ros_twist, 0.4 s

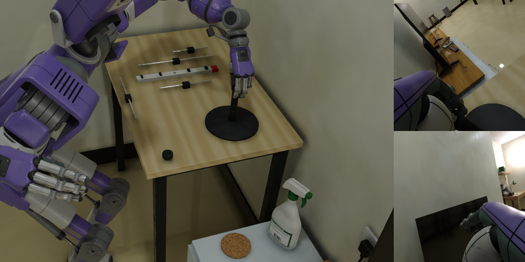R 244 -420 366, 72 42 -55, 67 -63 40, 96, tips 15 -12 123, 21 106 124, 4 106 125, -13 107 122. L 509 243 134, -1 1 -100, -42 91 1, 25, tips 15 -27 124, 24 -66 125, 7 -67 125, -10 -40 66. Base. Camera 541 -992 997, -9 76 -65, 99 16 5

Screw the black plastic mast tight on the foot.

right_twist: {linear: {x: 0.000, y: 0.000, z: 0.000}, angular: {x: 0.00, y: 0.00, z: 0.00}}
right_gripper: {position: 0.096}
right_thumb: {thumb_x: 0.000, thumb_y: 0.000, thumb_z: 0.000}
right_index: {index_x: 0.000, index_y: 0.000, index_z: 0.000}
right_middle: {middle_x: 0.000, middle_y: 0.000, middle_z: 0.000}
right_ring: {ring_x: 0.000, ring_y: 0.000, ring_z: 0.000}
left_twist: {linear: {x: -0.001, y: -0.001, z: 0.000}, angular: {x: 0.00, y: 0.00, z: 1.57}}
left_gripper: {position: 0.025}
left_thumb: {thumb_x: 0.000, thumb_y: 0.000, thumb_z: 0.000}
left_index: {index_x: 0.000, index_y: 0.000, index_z: 0.000}
left_middle: {middle_x: 0.000, middle_y: 0.000, middle_z: 0.000}
left_ring: {ring_x: 0.000, ring_y: 0.000, ring_z: 0.000}
cmd_vel: {linear: {x: 0.000, y: 0.000}, angular: {z: 0.000}}
